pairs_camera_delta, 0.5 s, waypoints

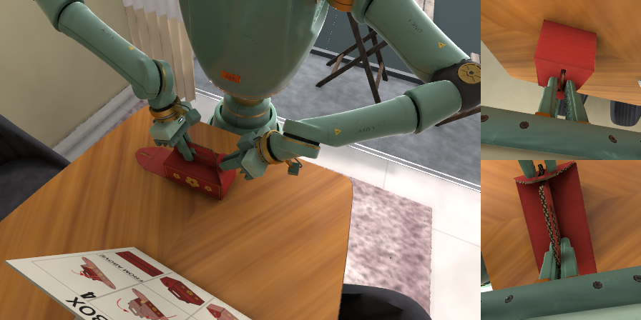R -126 -14 738, 26 71 65, -39 69 -60, 4. L -31 6 701, -70 22 68, -38 69 -61, 13. Camera 1386, 6 -64 -77

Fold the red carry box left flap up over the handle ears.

R: position x=+1 y=+0 z=+1 rotation rx=+0.1 ry=+0.0 rz=-0.1 grip=-3 | L: position x=-3 y=+1 z=+3
